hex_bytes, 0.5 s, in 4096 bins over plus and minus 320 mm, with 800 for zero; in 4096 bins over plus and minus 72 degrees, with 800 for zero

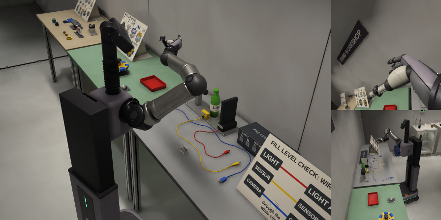R 30 651 1697, -41 -3 91, 91 -7 41, 61, tips 13 -11 103, 13 89 104, 5 36 63, -9 33 55. Base. Camera 1176, 0 54 84, 100 -1 0

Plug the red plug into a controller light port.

2F1BAE4D94427019F73F5800800800800800800800800800800800800800800800
